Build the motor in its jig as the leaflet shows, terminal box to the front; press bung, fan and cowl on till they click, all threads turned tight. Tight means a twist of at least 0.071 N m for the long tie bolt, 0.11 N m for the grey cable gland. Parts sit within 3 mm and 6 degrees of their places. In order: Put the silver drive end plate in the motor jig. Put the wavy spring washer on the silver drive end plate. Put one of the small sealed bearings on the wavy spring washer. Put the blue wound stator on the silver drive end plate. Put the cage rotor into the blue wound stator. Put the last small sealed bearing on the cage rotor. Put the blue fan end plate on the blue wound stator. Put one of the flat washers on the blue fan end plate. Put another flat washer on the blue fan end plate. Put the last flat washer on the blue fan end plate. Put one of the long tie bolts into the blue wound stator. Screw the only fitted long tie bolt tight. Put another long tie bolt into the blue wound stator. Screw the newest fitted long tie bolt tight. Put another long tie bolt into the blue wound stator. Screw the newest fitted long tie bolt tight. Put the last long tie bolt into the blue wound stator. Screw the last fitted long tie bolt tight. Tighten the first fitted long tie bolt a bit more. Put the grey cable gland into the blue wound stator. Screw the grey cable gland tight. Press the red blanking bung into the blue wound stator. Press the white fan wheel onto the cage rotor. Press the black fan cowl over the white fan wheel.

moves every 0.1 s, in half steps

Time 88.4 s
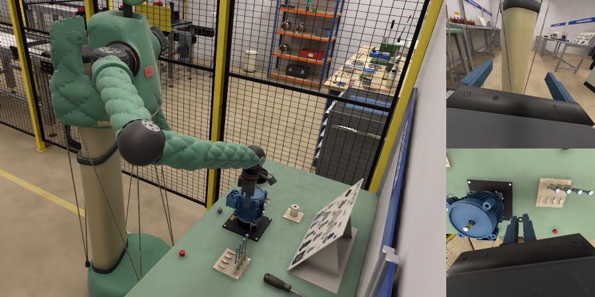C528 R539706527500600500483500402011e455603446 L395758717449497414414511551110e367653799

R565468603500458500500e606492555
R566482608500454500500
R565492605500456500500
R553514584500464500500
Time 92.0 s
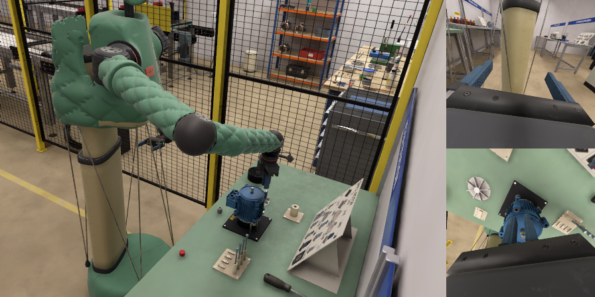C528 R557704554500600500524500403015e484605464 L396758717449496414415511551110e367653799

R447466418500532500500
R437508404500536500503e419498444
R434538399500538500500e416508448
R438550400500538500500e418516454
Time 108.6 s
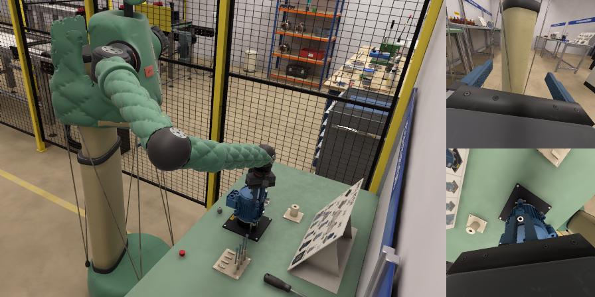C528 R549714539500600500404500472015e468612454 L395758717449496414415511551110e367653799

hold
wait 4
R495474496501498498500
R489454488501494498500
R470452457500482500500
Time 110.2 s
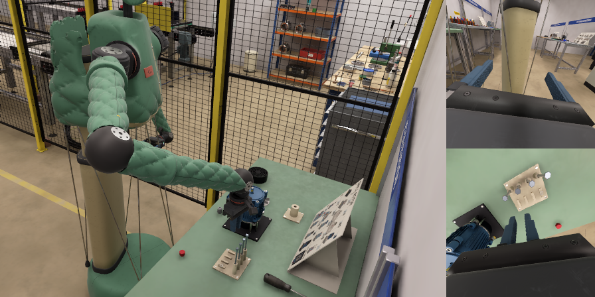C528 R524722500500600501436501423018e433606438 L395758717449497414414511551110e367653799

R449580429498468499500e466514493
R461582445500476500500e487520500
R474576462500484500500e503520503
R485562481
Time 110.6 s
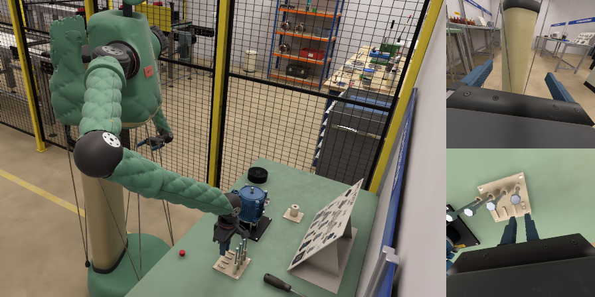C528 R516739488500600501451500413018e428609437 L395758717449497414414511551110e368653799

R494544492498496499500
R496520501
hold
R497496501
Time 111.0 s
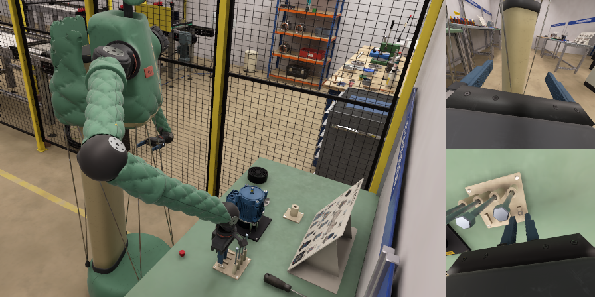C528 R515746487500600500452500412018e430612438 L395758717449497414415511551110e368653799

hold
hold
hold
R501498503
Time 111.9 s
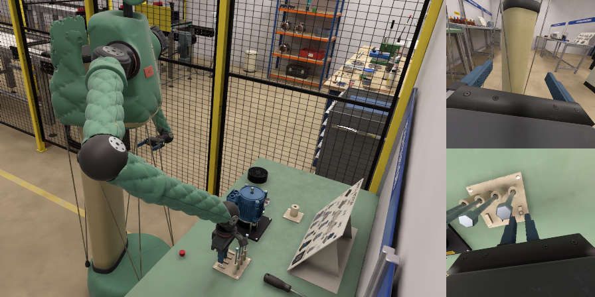C528 R515745487500600500452500412018e430612438 L395758717449497414415511551110e368653799

R497516501
R497534501
R496538501
R496530501
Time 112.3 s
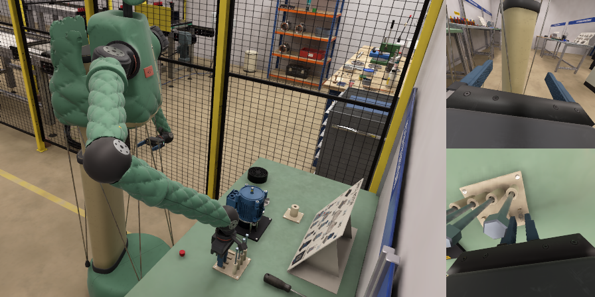C528 R515751487500600500452500412018e432614439 L395758717449497414414511551110e368653799

R500514500
R497502501500500500491
hold
hold
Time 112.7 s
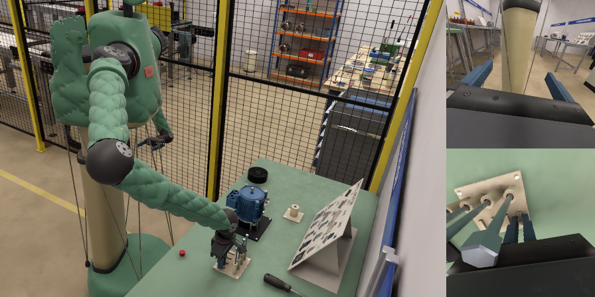C528 R515753487500600500452500412011e433615440 L395758717449497414415511551110e368653799

hold
R499498502500498500497
hold
hold
hold
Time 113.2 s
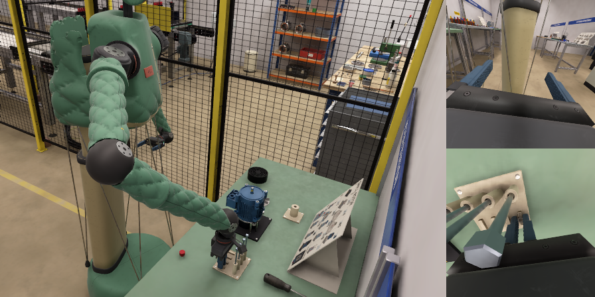C528 R515754487500600500453500412011e433615440 L395758717449497414415511551110e368653799

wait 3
R498496499
hold
hold
R497498501
hold
R497494501
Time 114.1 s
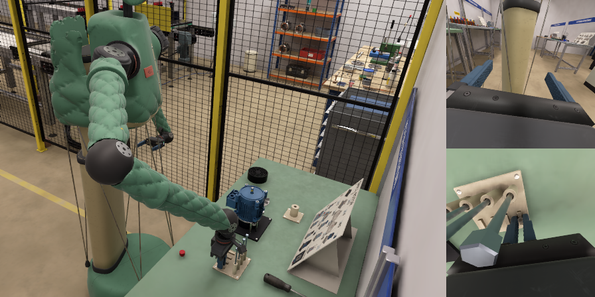C528 R515753487500600500453500412011e433615440 L395758717449497414415511551110e368653799

R497472501
R499444504
R501410511501498498500e473460487
R505390525501492498500
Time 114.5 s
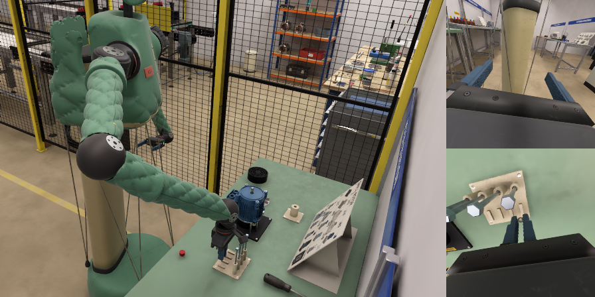C528 R515740489501600500454501411011e429611438 L395758717449497414415511551110e367653799

R513396557500480500500
R519414590499468502500
R526430609499460502500
R526436614499458502500e570492518
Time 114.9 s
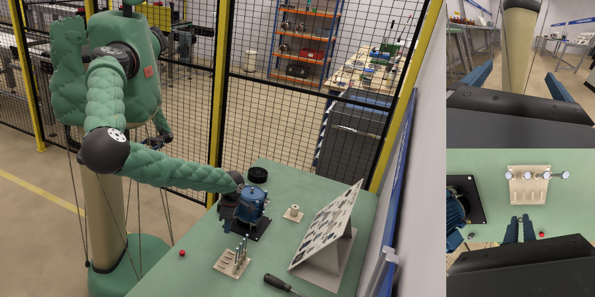C528 R519723507500600500476500403011e432607438 L395758717449497414414511551110e368653799

R527438618500458500500e579492523
R524438619500458500500e584490527
R521444616500458500500e585492530
R523448617502458501500e591492536
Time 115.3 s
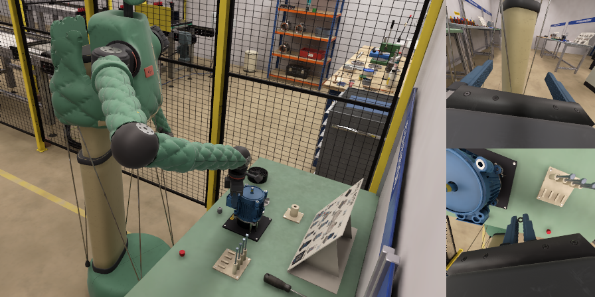C528 R525711532500600500507500400011e449604443 L395758717449497414415511551110e368653799

R522464606502462501500e588498539
R519480590500468500500e581504541
R513504563500476500500e562512535
R506520533500488500500e537510521
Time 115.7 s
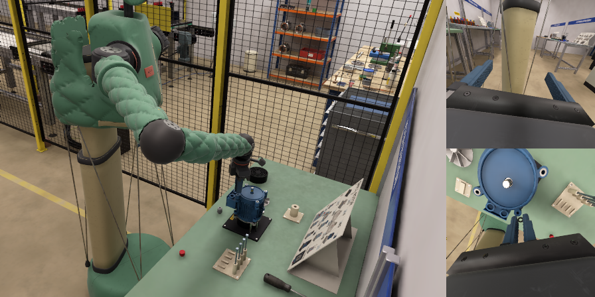C528 R529709549500600500528500404011e464605451 L396758717449496414415511551110e368653799

R500518513e520506511
R497506501502498501500e505508504
Re503504503
R497498497501500498500
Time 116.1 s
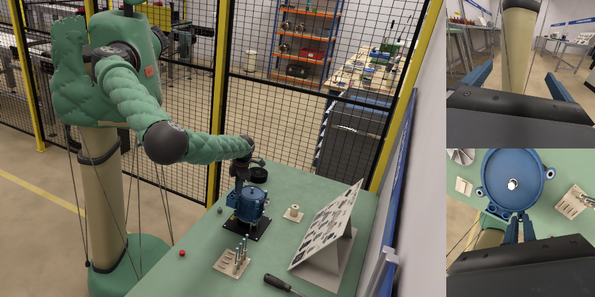C528 R529711550500600500529500404011e467606452 L395758717449497414414511551110e367653799

hold
hold
hold
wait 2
R497498497
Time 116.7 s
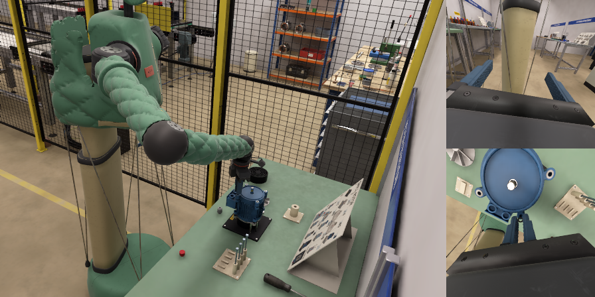C528 R529711550500600500529500404011e466606452 L395758717449496414414511551110e367653799

hold
hold
hold
R498506499
R498512499499500502500
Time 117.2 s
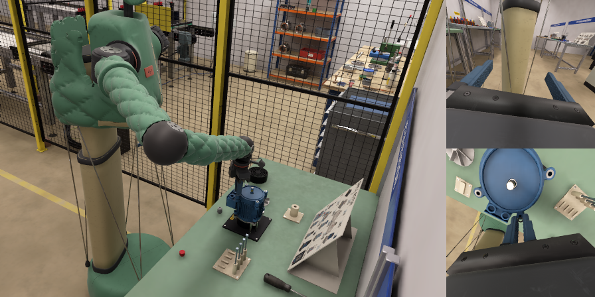C528 R529712549500600500529500404011e466606452 L395758717449496414415511551110e367653799

R498514499
R499512497
R499508497
hold
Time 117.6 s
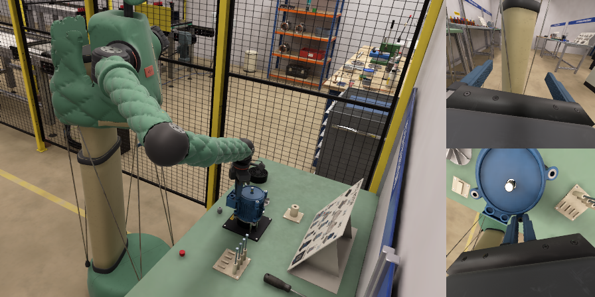C528 R529714549499600500529500404011e467607453 L395758717449496414415511551110e367653799

hold
R498500499500500500504
R498500499500498500500
hold
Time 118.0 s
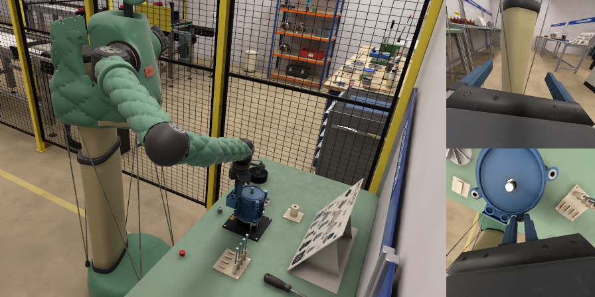C528 R529714549499600500530500404015e467608453 L395758717449496414415511551110e367653799

hold
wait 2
R498474493501508498500
R501454485501518498500
R504454468500540500500
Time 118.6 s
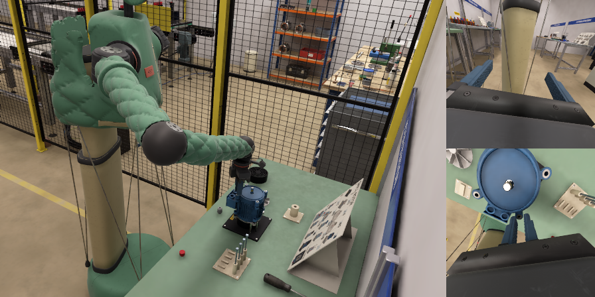C528 R530709548500600500524500403015e465606451 L395758717449496414415511551110e368653799

R503474453500562500503
R505492445500574500500e463500479
R506502441500574500503e468498483
R508508444500574500500
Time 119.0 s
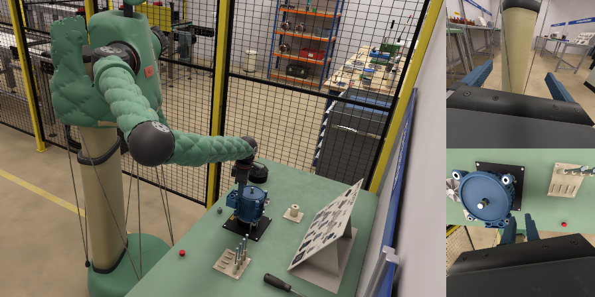C528 R531707538500600500475500403019e457605447 L395758717449497414414511551110e367653799

R508510444500574500500
R508510444500574500500
R507506446501572498500
R505508447501574498500e474500489
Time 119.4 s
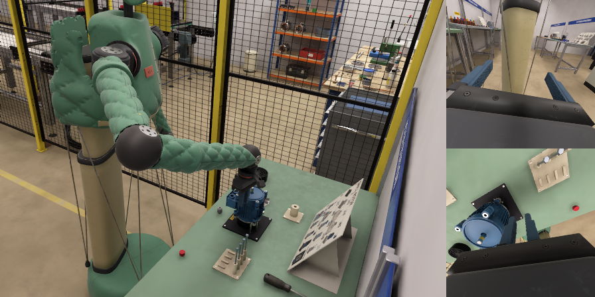C528 R533709526500600500429500430019e450607444 L395758717449497414415511551110e367653799

R507508446498574499503
R508508444498574499500
R507510446500572500500
R507512446500572500500
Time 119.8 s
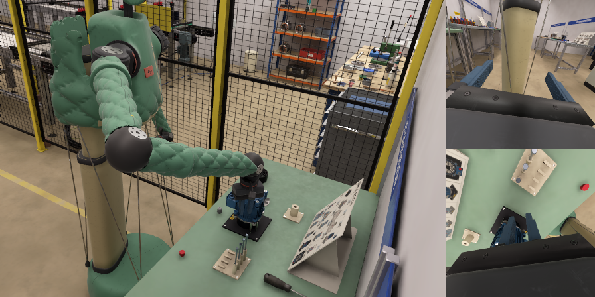C528 R535712514500600500403500477022e444607442 L395758717449497414415511551110e368653799

R507512446498572499500
R507512446498572499500e487504496
R507514447500570500500e489502496
R505516458501558498500e490502497
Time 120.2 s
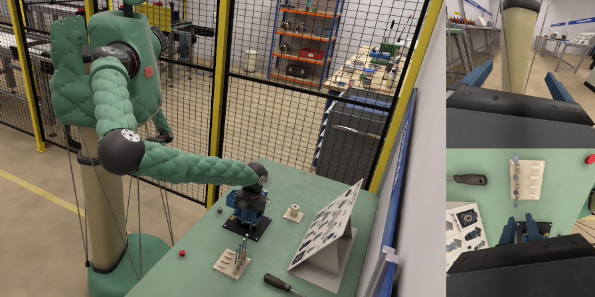C528 R537715503500600500405500530022e440608441 L395758717449497414415511551110e367653799

R503516472501542498500
R501510485498522499500
hold
hold
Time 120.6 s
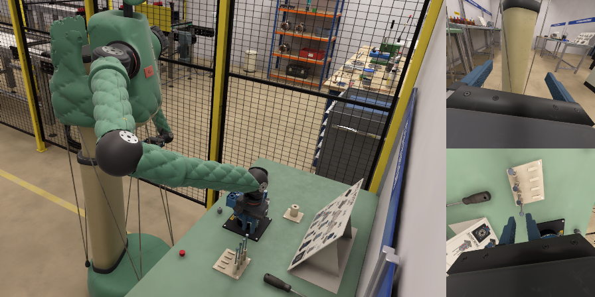C528 R538718499500600499412500548022e440609440 L395758717449497414415511551110e367653799

hold
hold
hold
R497496501
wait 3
R497514503500506500500
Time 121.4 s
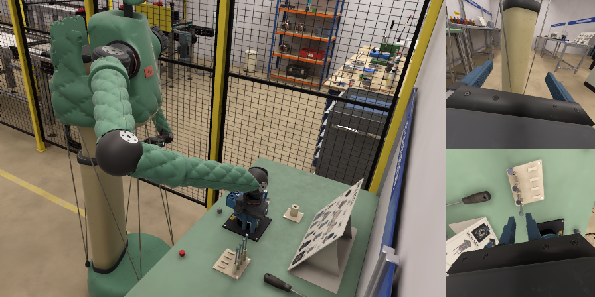C528 R538717499500600499412500548022e439609440 L395758717449497414415511551110e368653799

R497528503500512500500
R497534503
R497526501
R498514499
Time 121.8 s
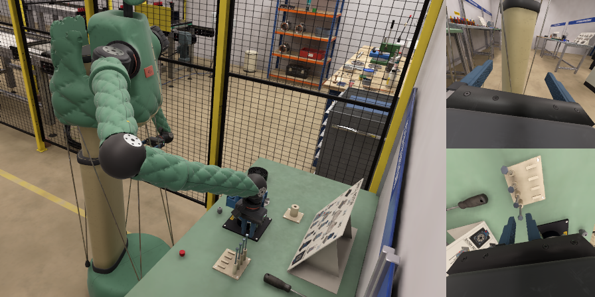C528 R537724499500600499415500552022e441612441 L395758717449497414414511551110e368653799

R498504499500500500478
hold
hold
hold
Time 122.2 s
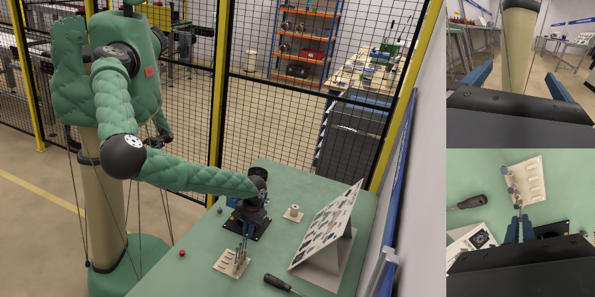C528 R537725499500600499415500552009e441612442 L395758717449497414415511551110e368653799

hold
hold
R498472499
R497448501
R497426501
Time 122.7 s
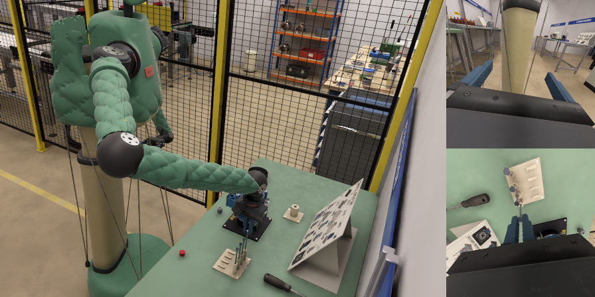C528 R537718499500600499415500552009e440610441 L395758717449497414415511551110e368653799

R497416501
R499410502500498500500e486466491
R496412511500492500500
R492418544500472500500
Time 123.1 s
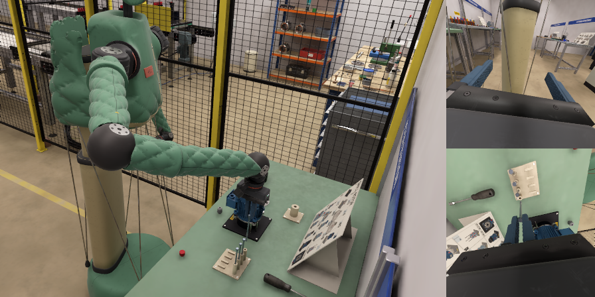C528 R537700501500600499412501548009e436604439 L395758717449497414414511551110e367653799

R484426577500452500500
R480432601500436500500
R477438610501430503500e544484512
R476444612501428503500e555484518
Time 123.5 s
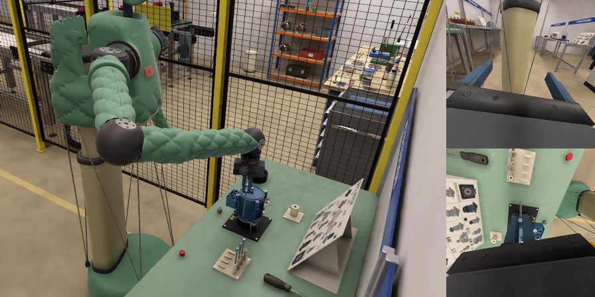C528 R533687521500600500400500504009e441601440 L395758717449497414414511551110e367653799

R476448608500430500500e556488520
R477454596500436500500e553492519
R481466578502450501500e548494520
R485482558502462501500e541496517
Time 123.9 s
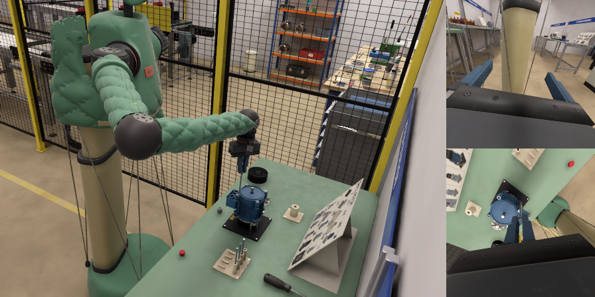C528 R529678541500600500407500462009e451599444 L395758717449496414415511551110e368653799

R490498537500474500500
R494504517500486500500
hold
hold
R496498499
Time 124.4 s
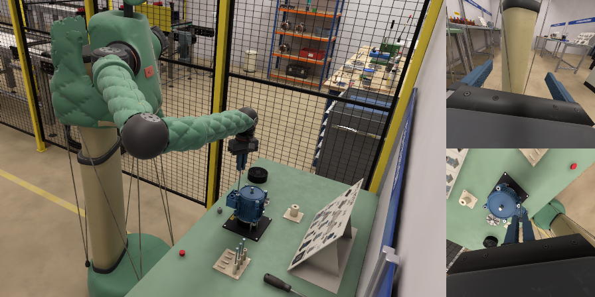C528 R529679544500600500411500454009e455599445 L395758717449496414415511551110e368653799

hold
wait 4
R497498497
hold
hold
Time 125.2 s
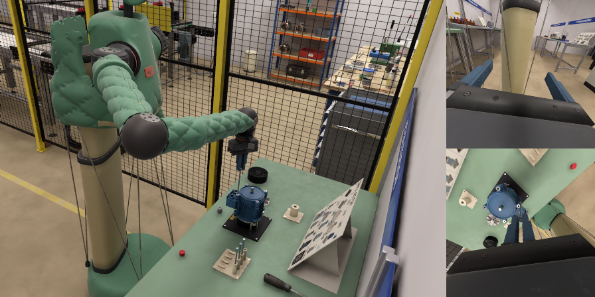C528 R528679544500600500411500454009e454599445 L395758717449496414415511551110e367653799

hold
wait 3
R499500508
R502504520
R502508526
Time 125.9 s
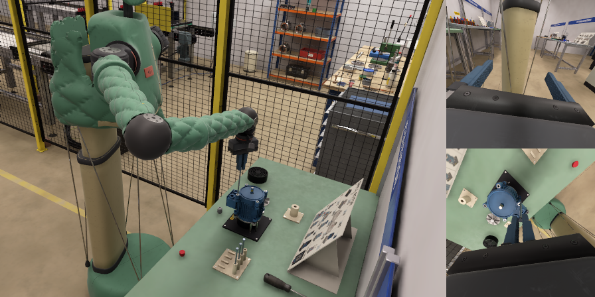C528 R529680547500600500411500454009e457599446 L395758717449497414414511551110e367653799

R501508523
R499506515
R498508506
R498512499
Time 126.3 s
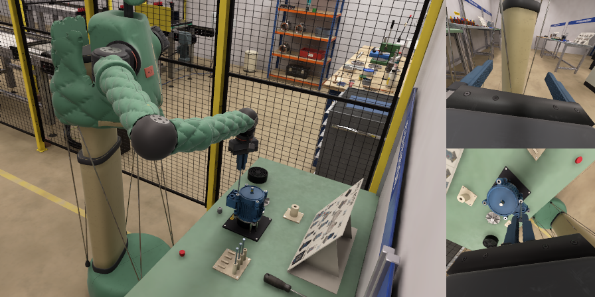C528 R529683550500600500411500454009e460601448 L395758717449496414415511551110e368653799

R497512497
R497506497
hold
hold
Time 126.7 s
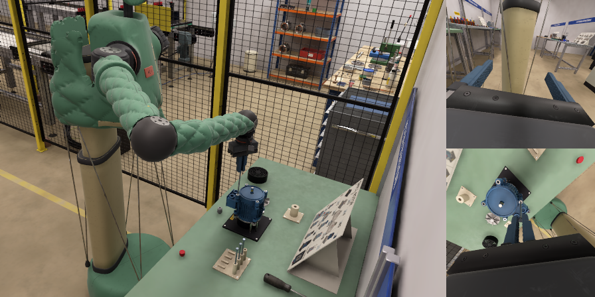C528 R529684549500600500411500454009e460602448 L395758717449497414415511551110e367653799

R498514499
R498530499
R498538499
R498538499e509512505
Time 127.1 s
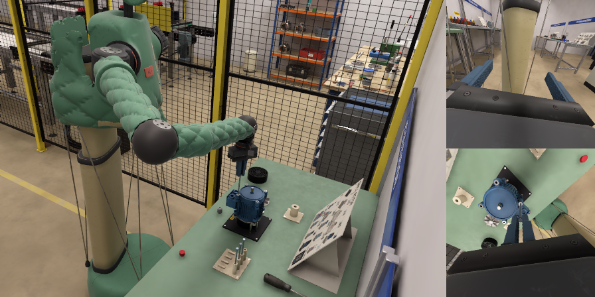C528 R529691550500600500411500454009e460604449 L395758717449496414414511551110e367653799

R496544499e509512505
R496550499
R498552499
R498556499
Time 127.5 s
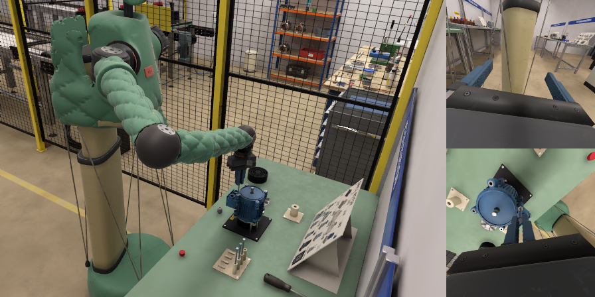C528 R529702550500600500411500454009e462608450 L395758717449496414415511551110e367653799

R496554499
R497548497
R499536497
R498524499
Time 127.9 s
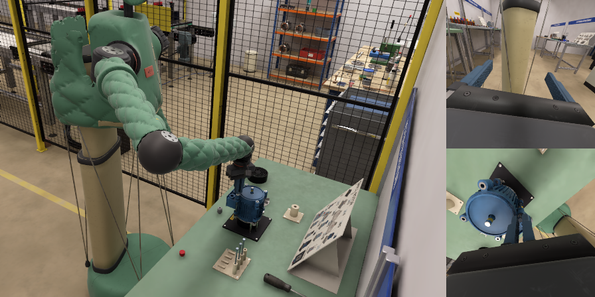C528 R529711549500600500411500454009e463613451 L395758717449496414415511551110e367653799

R498512499
hold
hold
R499500497500546500500e500504500
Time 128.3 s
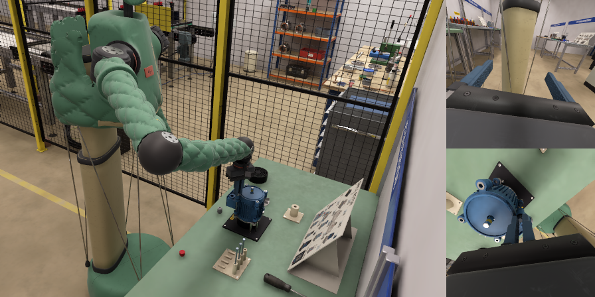C528 R529712550500600500410500457009e463614451 L395758717449496414415511551110e367653799

R499500497501592498500
R499500497501612498500
R499500497500616500500e493526502
R499500497500616500500
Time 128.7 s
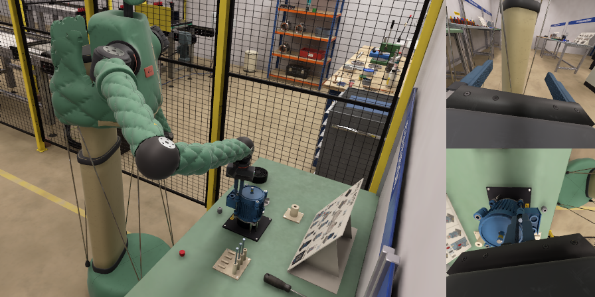C528 R529712550500600500406500535009e461618451 L395758717449496414414511551110e367653799

R499500497500616500500e497518503
R499500497498616499500
R499500497498612499500
R499500497500612500500
